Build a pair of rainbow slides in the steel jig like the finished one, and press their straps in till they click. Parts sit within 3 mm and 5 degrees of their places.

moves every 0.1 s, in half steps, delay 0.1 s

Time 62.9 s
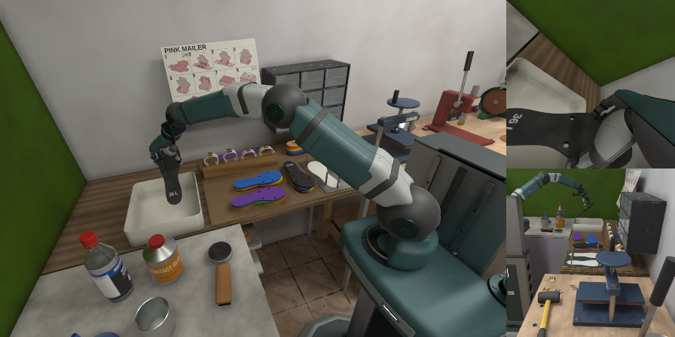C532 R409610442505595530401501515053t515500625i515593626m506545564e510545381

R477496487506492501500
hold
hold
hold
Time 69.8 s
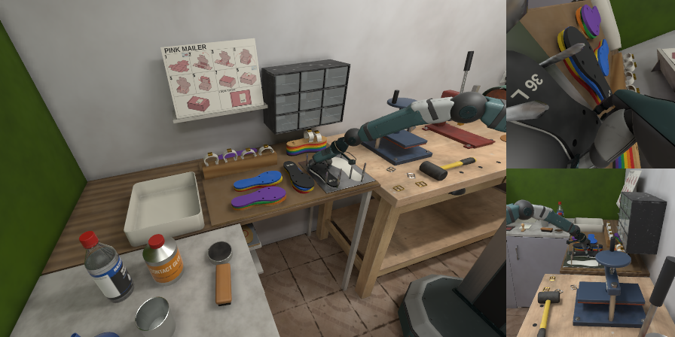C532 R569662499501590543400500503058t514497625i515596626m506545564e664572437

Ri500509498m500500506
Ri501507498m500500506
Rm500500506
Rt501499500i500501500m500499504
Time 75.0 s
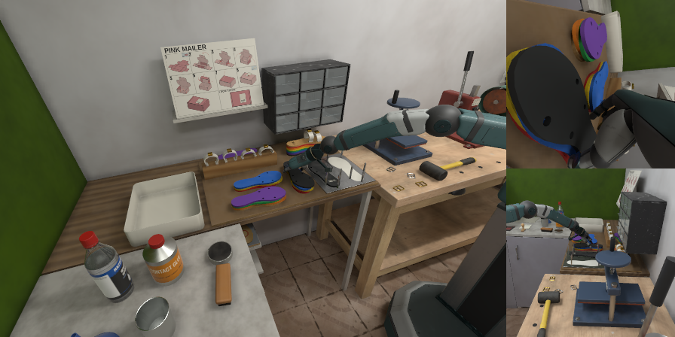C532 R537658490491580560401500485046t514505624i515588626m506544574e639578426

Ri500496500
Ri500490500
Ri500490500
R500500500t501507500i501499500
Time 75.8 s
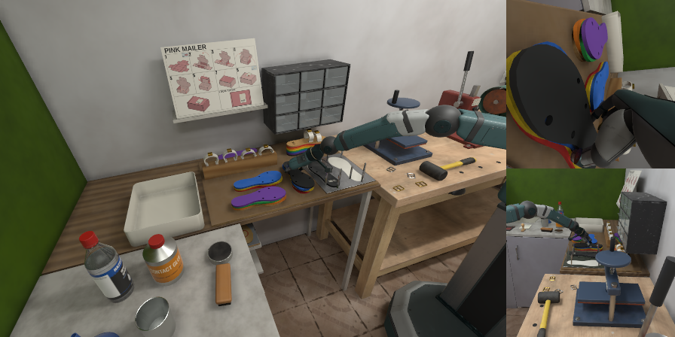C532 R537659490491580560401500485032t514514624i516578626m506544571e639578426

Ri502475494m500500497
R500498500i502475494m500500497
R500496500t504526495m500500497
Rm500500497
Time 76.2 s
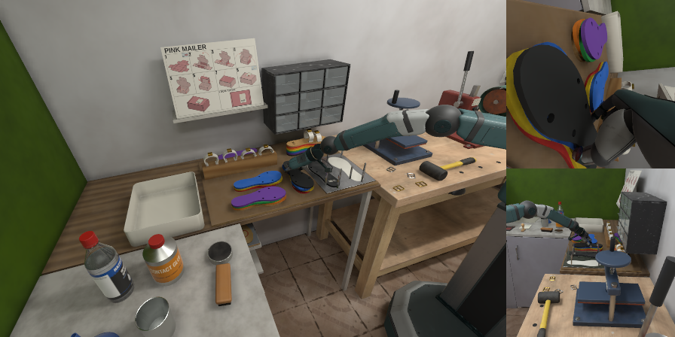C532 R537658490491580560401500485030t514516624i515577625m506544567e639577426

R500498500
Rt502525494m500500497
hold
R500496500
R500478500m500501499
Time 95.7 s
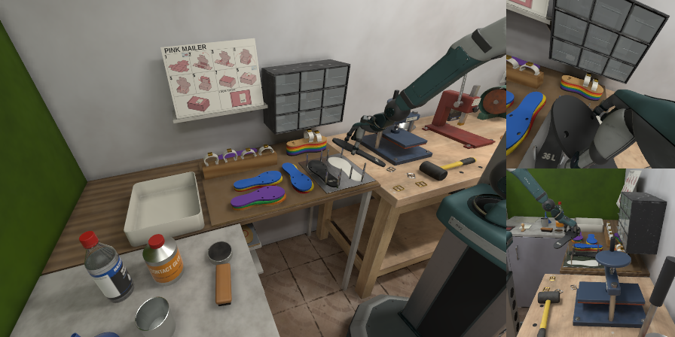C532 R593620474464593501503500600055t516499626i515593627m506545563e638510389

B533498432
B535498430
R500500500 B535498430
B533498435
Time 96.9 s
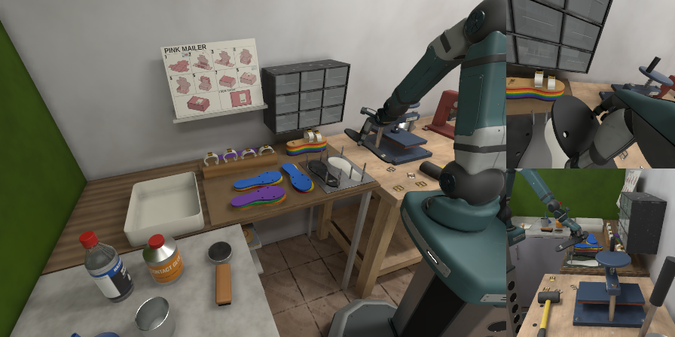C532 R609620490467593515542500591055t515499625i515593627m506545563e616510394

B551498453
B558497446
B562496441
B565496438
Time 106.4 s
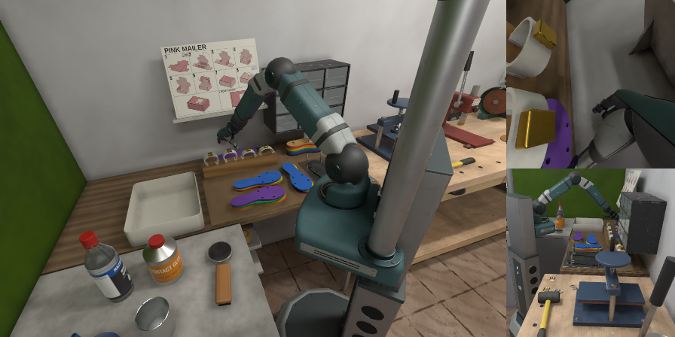C532 R457642536511592539414489550071t515488623i515605624m506544574e518540448

R497534504491500494500
R495550505487500492500
R495558505485502492500
R497554504489502494500
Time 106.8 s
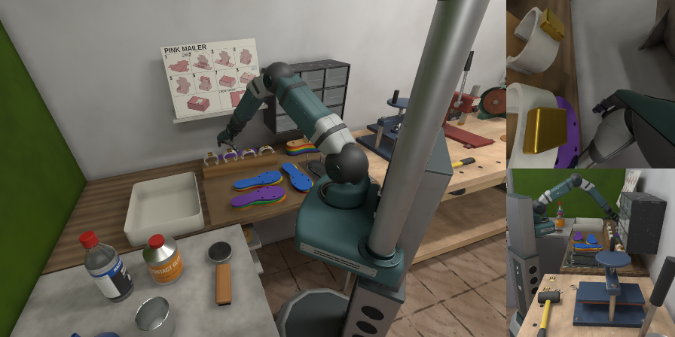C532 R457650537515593532414496551071t515488623i515605624m506544574e515547452

R498542502
R500526500
R500514498
R500506498
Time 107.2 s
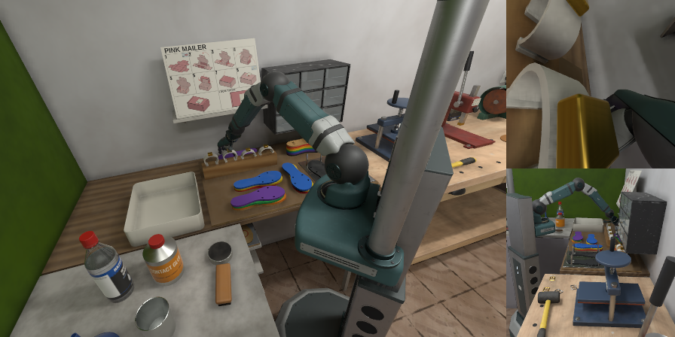C532 R456658537517594529414500551072t515488623i515605624m506544574e513551454

Rt501501500
Rt501507501i500496501
hold
Rt501507501i500494501
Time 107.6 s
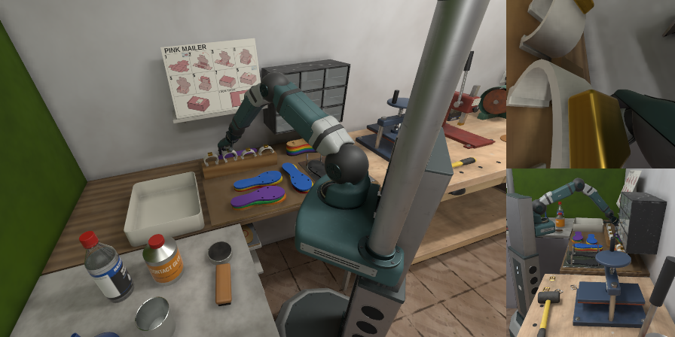C532 R456658537517594529414500551069t514489623i515603625m506544574e513551454

Rt501505502i500495501
Rt501508503i500492502m500500498
Rm500500497
Rt501509503i500493502m500500497
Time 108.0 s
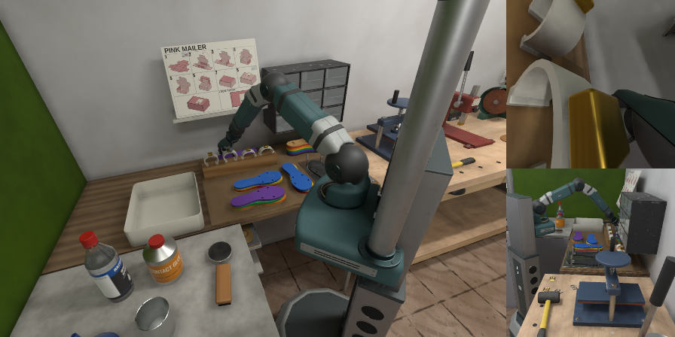C532 R457658537517594529414500551065t514491624i515599626m506544572e513551454

R498500502m500500497
R498498502t501511502i500493501m500500497
R498498500t501511502i500492501m500500497
Rt501512502i500491501m500500497
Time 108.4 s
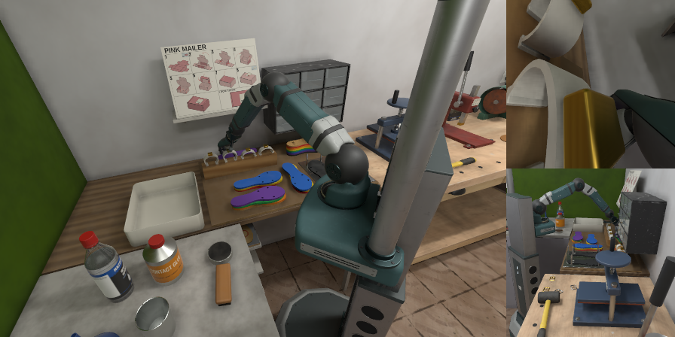C532 R457658537517594529414500551063t514493624i515598626m506544568e514551454

hold
Rt501512502i500490501m500500497
hold
hold
R498482500m500501498
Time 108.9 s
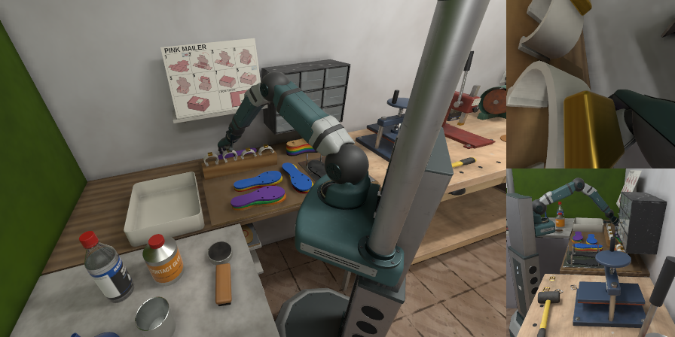C532 R456657537517594529414500551060t514494624i515596626m506544565e514551454

R500460500
R500442500
R505432497
R520430487498502500500
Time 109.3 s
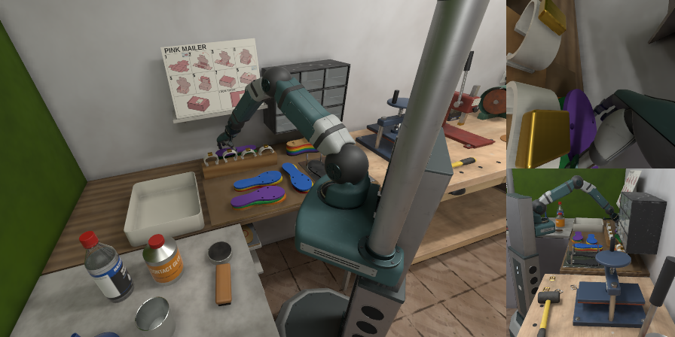C532 R457647536517594529414499551059t514496625i515595626m506545563e516544451

R538430476496506499500t500511501i500491501
R556432466496510501500
R571436461495512503500
R579444460493516503500
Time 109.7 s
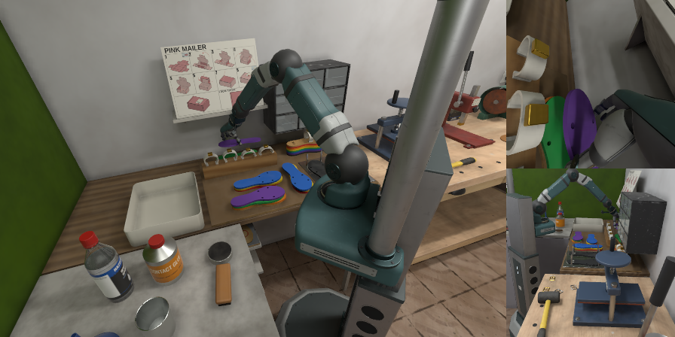C532 R467632530517595526418500557058t514497625i515595626m506545563e524530443

R581450462491518503500
R585458465489520504500
R590462468489524504500
R604466468491528507500
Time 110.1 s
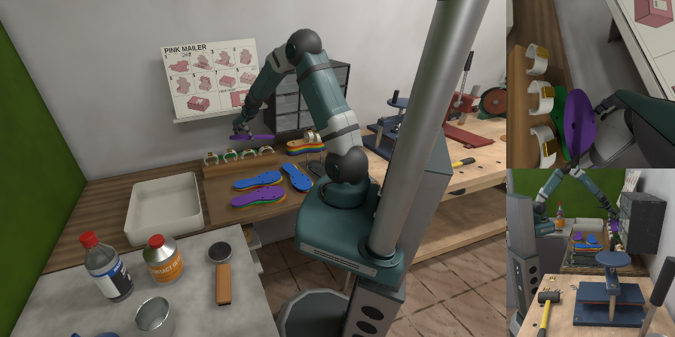C532 R485623521517597517427501568057t514498625i515594626m506545563e535519433

R617470468491534509500t501510501i501490501
R628476470491538509500
R632482475491542509500
R635490479492544511500
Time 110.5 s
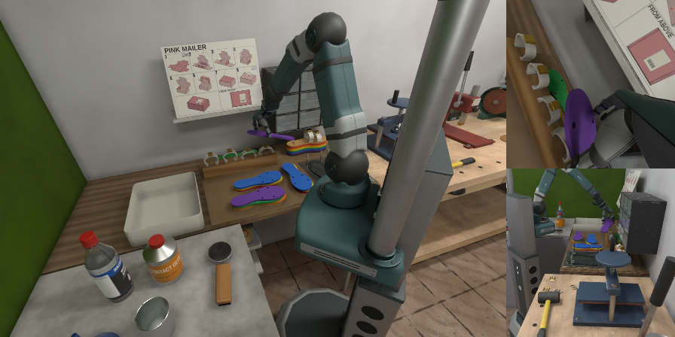C532 R510617514513599507447501585056t515498625i516593626m506545563e546511422

R638494484494546511500
R640498488496546510500
R642502488496548510500t500510501i500491501
R641506490496550510500
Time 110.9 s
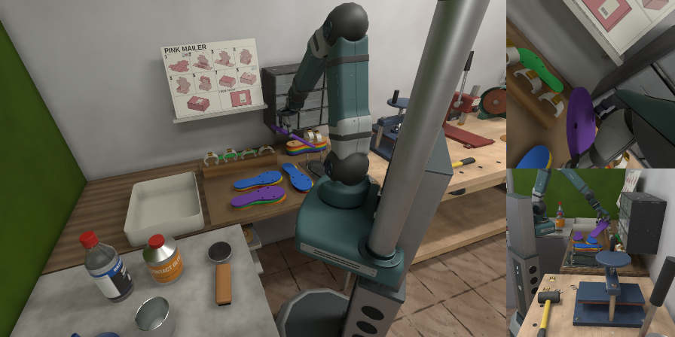C532 R537617510505600501479500598055t515499625i516592626m506545563e554509414

R643506493498550510500
R643508495500550510500
R645510495502550511500
R645512493502550511500
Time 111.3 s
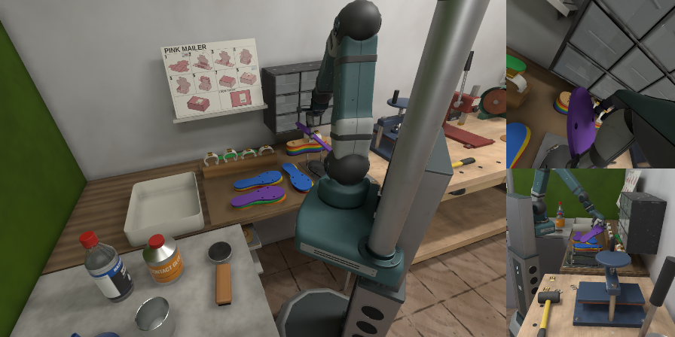C532 R565618509496600500515500599054t514499625i516591626m506545563e559508413

R643512493503548509500
R639514494503546509500
R629514494505544509500
R608510495505536507500
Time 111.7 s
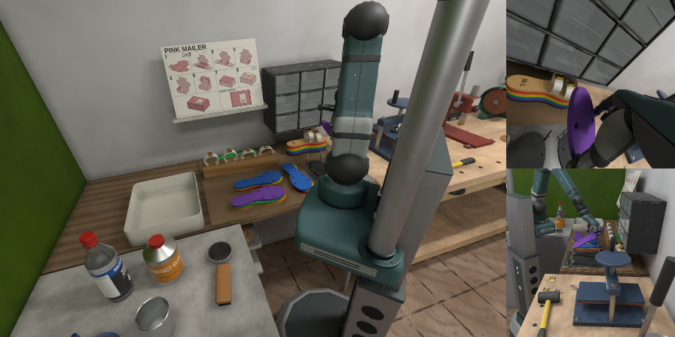C532 R591621508489599505547501588054t514499625i516591626m506545563e565509416

R584508495504526503500
R549506496502514500500
R521502497
hold
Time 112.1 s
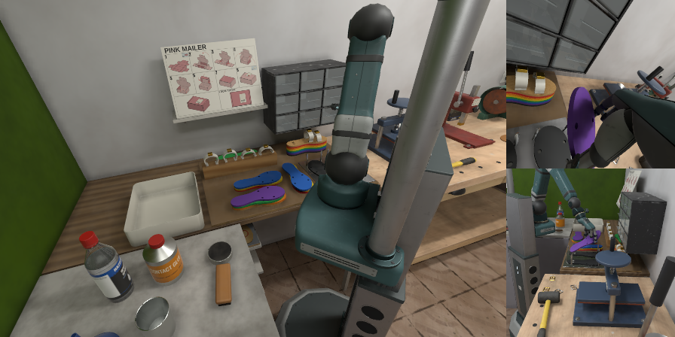C532 R602622507488599508557500582054t514499625i516591626m506545563e568510418

hold
R502500500
hold
R502500498
R507502493
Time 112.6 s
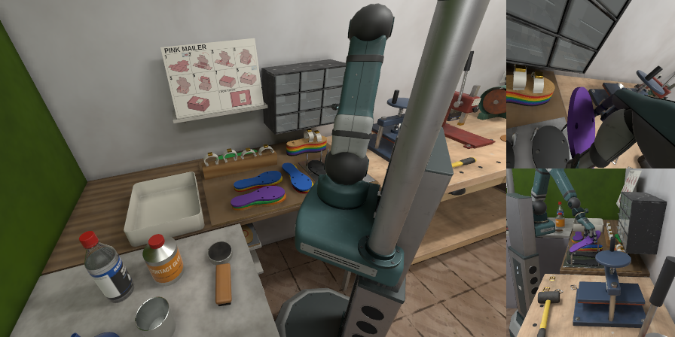C532 R602622507488599508557500582054t514499625i516591626m506545563e568510418

R510504489498502500500
R512506486
R512514488500502498500
R507526493
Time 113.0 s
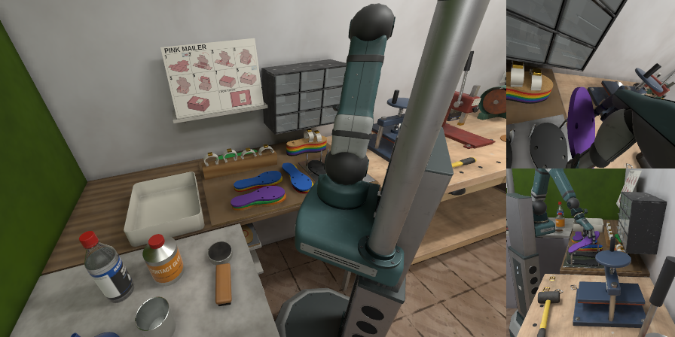C532 R604623505489599507558500581054t514499625i516591626m506545563e569510418

R502542498
R500558500
R500560500
R500554500
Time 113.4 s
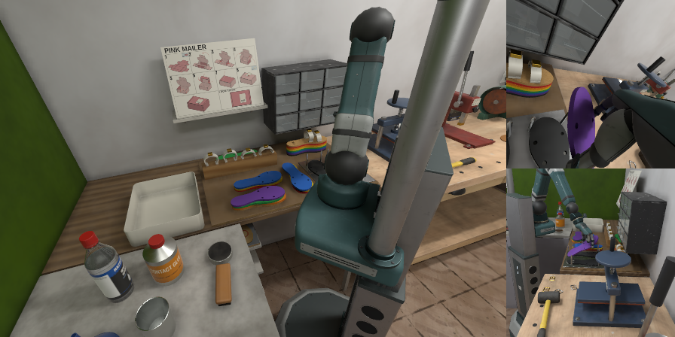C532 R605633504489599508558500581054t514499625i516591626m506545563e573514426

R497548504500502502500
R490546511501504504500
R485550518503504505500
R485556520505504505500
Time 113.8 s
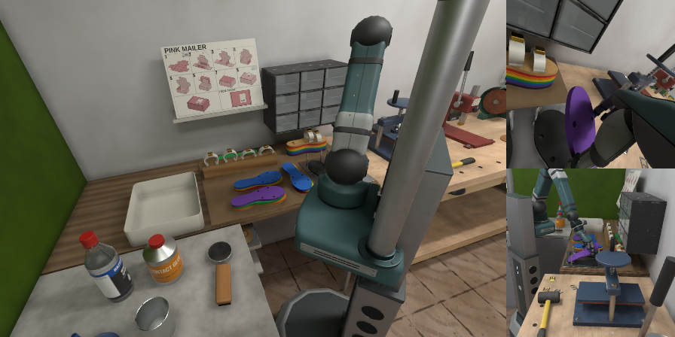C532 R603645506487599509560501580052t516500625i515590626m506545563e576519434

R488562514505504505500
R491564507
R493554503502502500500
R498536502
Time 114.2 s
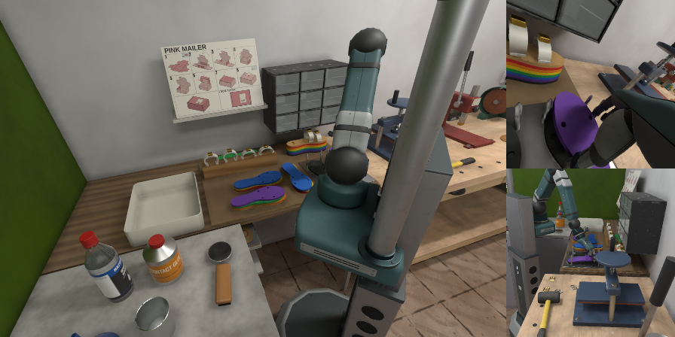C532 R601657508485598511562501579052t516500625i515590626m506545563e580527444

R498518502502500500500t499504500i500497500
Rt500501500i500501500
Rt500498500i500502500
Rt500496500i500504500
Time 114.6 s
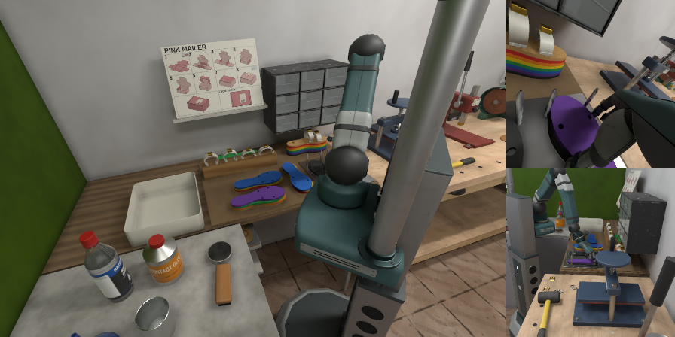C532 R601660508485598513562499578053t516500625i515591626m506545563e580528446

Rt499491499i500511499m500499503
Rt499489498i500515497m500499506
Rt499494499i500515496m500500506
Ri501506498m500500506
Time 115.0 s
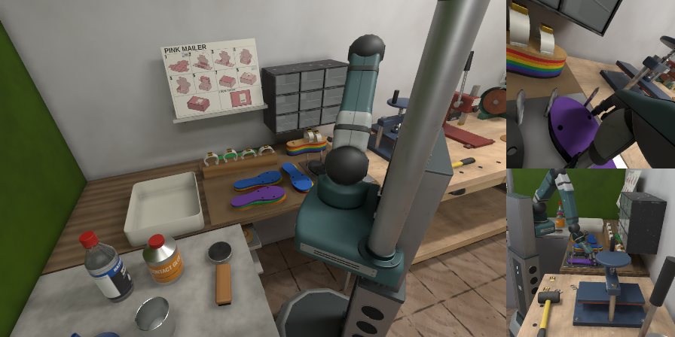C532 R601661508485598513562499578069t516489623i515603625m506544567e580529446

Ri500502499m500500505
R500498498i500499500
Rm500500502
hold
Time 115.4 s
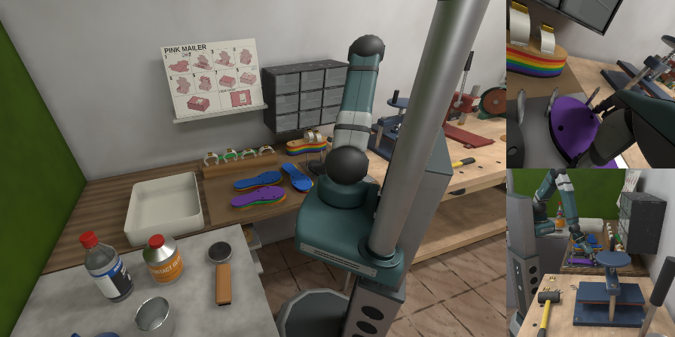C532 R601660508485598512562500578069t515489623i515602625m506544573e580528446

Ri500504499
Ri500505498
hold
Ri500502499
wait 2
Ri500504499
Ri500505498
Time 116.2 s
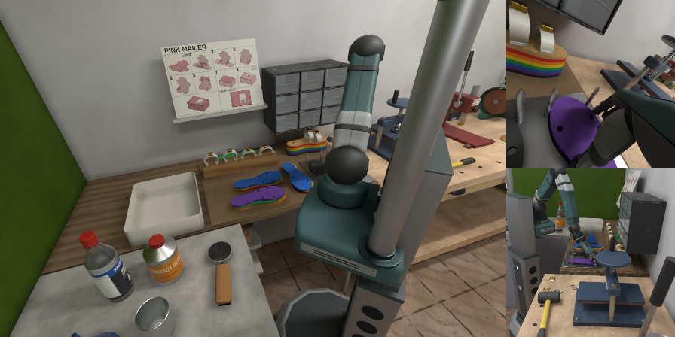C532 R601660508485598512562500578069t515489623i515602625m506544574e580528446

hold
Ri500502499
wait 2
Ri500504499
Ri500505498
hold
Ri500502499
hold
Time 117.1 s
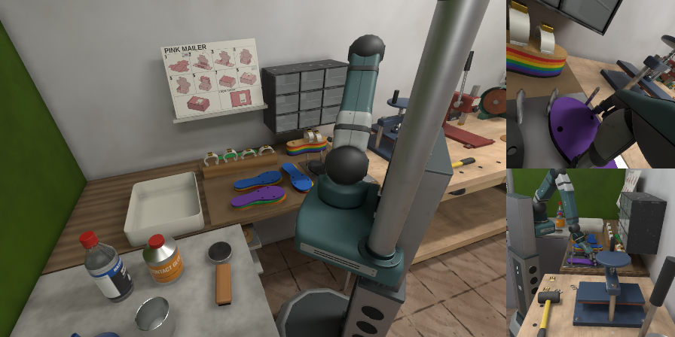C532 R601660508485598512562500578069t515489623i515602625m506544574e580528446

R500488500i500503499
R500468500t500502501i500502500
R498446500t500501500i500503499
R494434497
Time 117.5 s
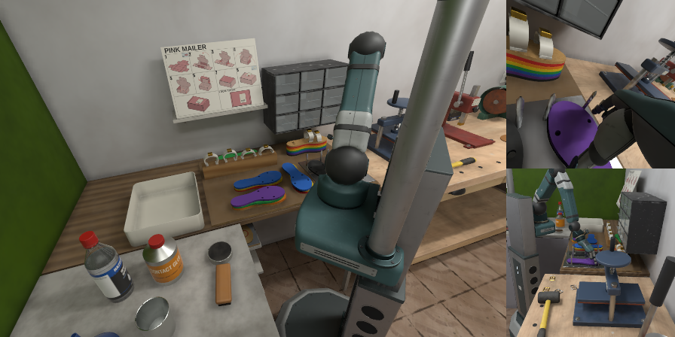C532 R601654508485598512562500578069t515490624i515603625m506544574e578524441

R482434501504502503500
R462442508507502507500
R450460520507500507500
R448482532505498509500
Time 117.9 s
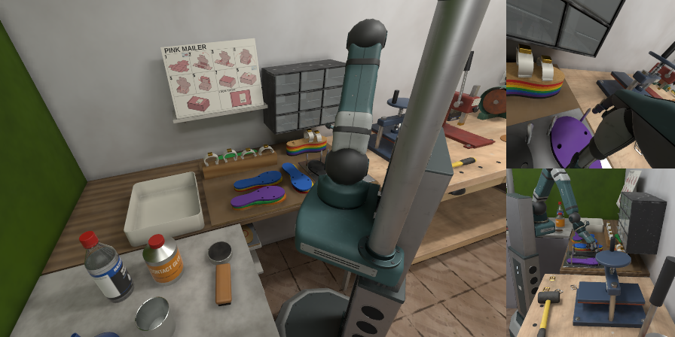C532 R594642510481597516562499578069t515490623i515604624m506544574e572518433

R461496530
hold
R493500503
R498500500500500500500
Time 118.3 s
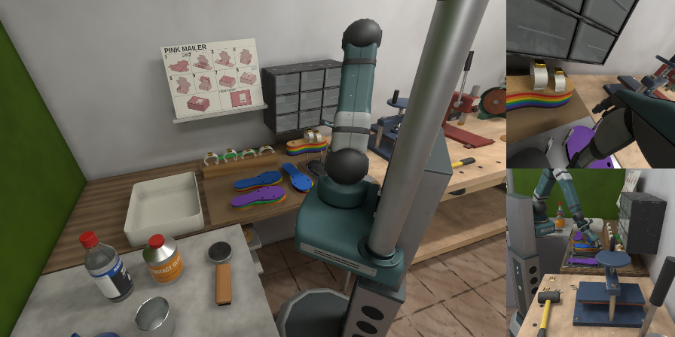C532 R589642514478596517562500579069t515490623i515604624m506544574e571518435

hold
B497500501
B490500504
B480500505
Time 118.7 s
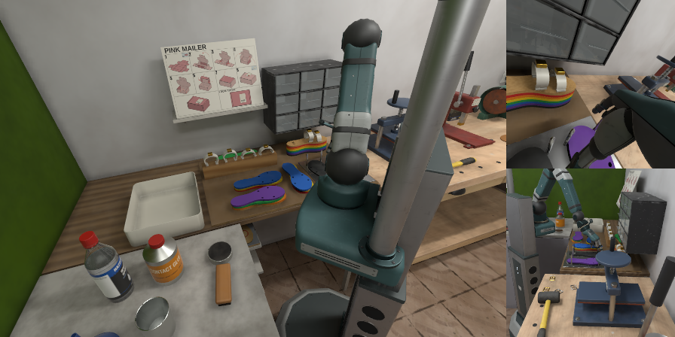C532 R588642514478596516560500580069t515490623i515604624m506544574e571518434

B470500503
B461501501
B452501504
B445501509
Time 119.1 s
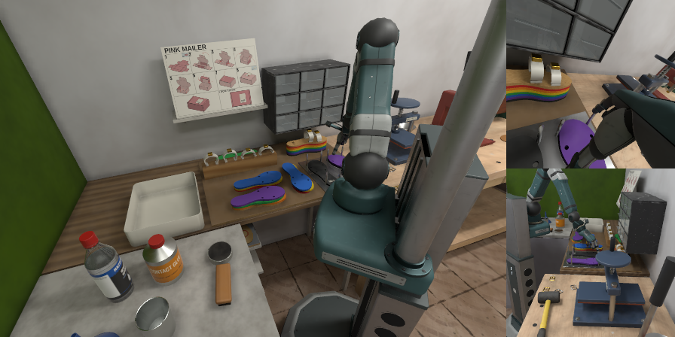C532 R597642507478596516557500582069t515490623i515604624m506544574e583518427

B440501513
B435501516
B432501519
B431501521
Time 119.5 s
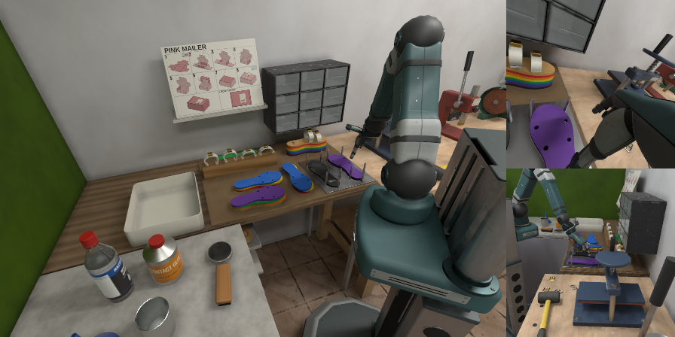C532 R615642496477596514553500585069t515490623i515604624m506544574e606518415

R498500499 B431501523
B432500525
B435500525
B440500523
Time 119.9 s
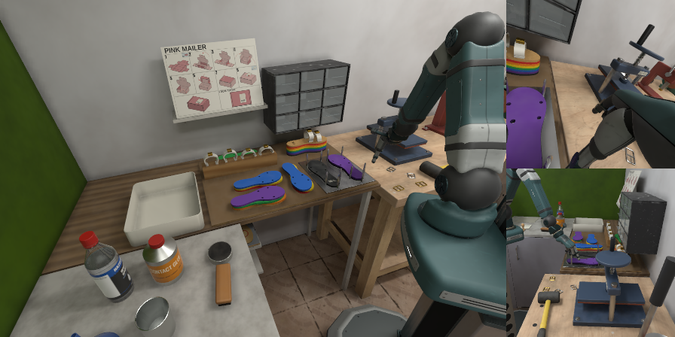C532 R633642485476596513547500588069t515490623i515604624m506544574e629518404

B445500520
B452501519
R499500502 B461501516
B470501514
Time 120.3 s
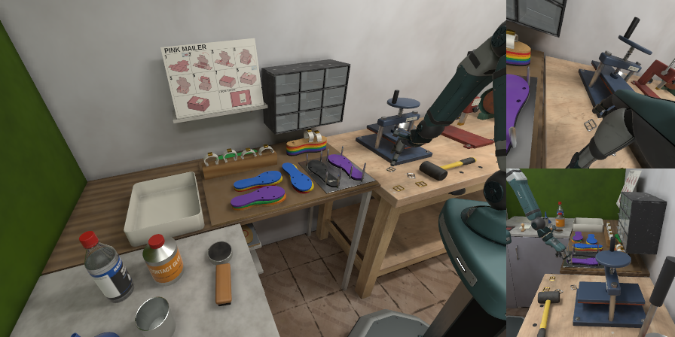C532 R648642479475596512543500590069t515490623i515604624m506544574e647518397

B479501511
B489501506
R500500500 B501501506
B512501511
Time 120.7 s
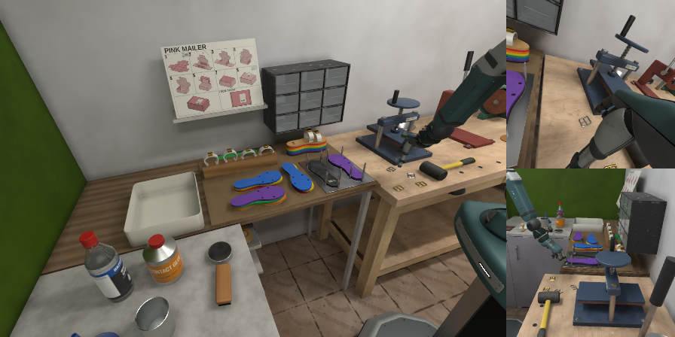C532 R649642477475596511540500592069t515490623i515604624m506544574e651518396

B524501521
B535502531
R496500498 B545502541
R496500500 B554503549
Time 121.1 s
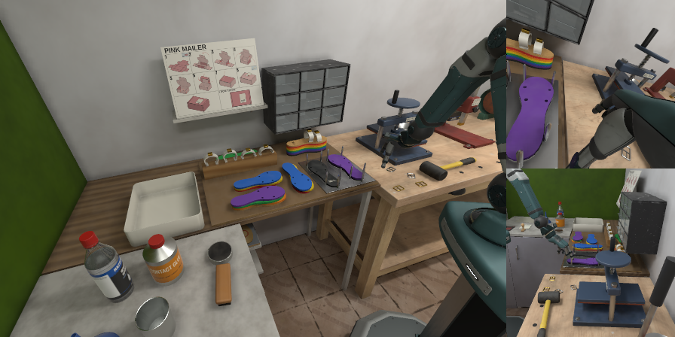C532 R623642478474596508531500595069t515490623i515604624m506544574e633518397

B560503557
B564504563
R498500499 B566504566
B567504566
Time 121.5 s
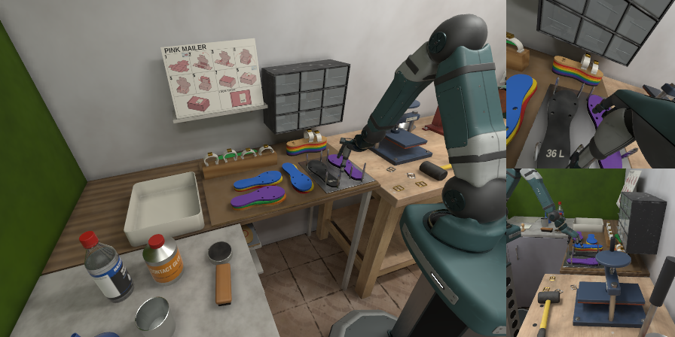C532 R572642473473596503513500599069t515490623i515604624m506544574e597518395

B565504563
B560504560
R501500499500500500500 B553503553
B544502544
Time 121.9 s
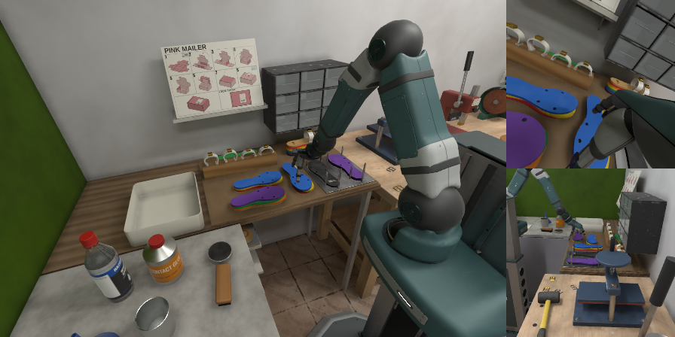C532 R525642459473596498494500600069t515490623i515604624m506544574e564518387

B535502534
R503498500 B524501523
B512501510
R504500502
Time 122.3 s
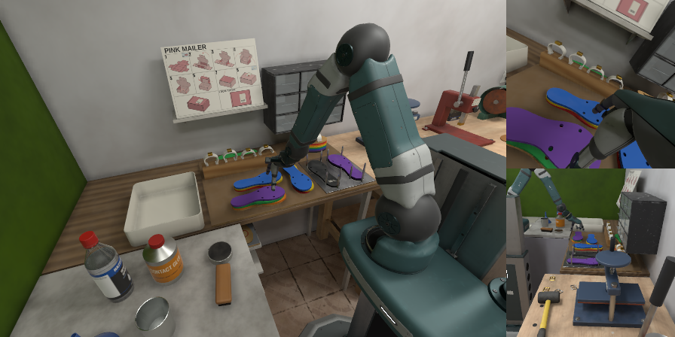C532 R506642450473596496487500599069t515490623i515604624m506544574e550518382

R504500502
hold
hold
hold
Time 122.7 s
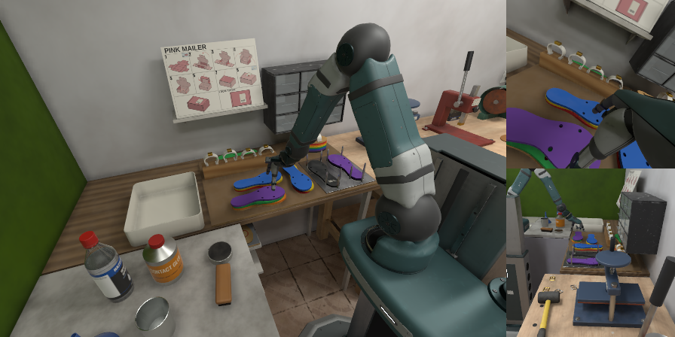C532 R507642451473596496487500599069t515490623i515604624m506544574e551518382

hold
hold
R498502501 B500500500
R494516502
